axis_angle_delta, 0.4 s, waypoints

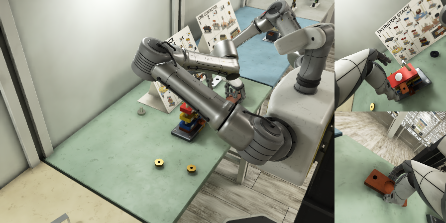R 428 -388 17, 0 0 -100, -100 6 0, 47, tips 13 19 134, 26 82 135, 7 82 135, -11 44 66. L 474 -100 220, 0 0 -100, -100 -2 0, 100, tips 9 7 134, 26 -109 135, 7 -109 135, -11 -43 71. Base. Camera -81 903 987, 46 -64 -62, -81 -58 0

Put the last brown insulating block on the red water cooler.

right position: 0.0 0.0 0.6; gripper: 3.3; thumb: 0.5 4.6 -1.7; index: -0.2 -2.4 -0.6; middle: -0.1 -2.3 -0.8; ring: 0.0 0.2 -0.5
left position: 0.4 0.1 0.3; gripper: 9.1; thumb: 0.1 -0.6 0.0; index: 0.0 0.7 0.0; middle: 0.0 0.6 0.0; ring: 0.0 0.0 -0.1
base: 0.0 0.0 0.0
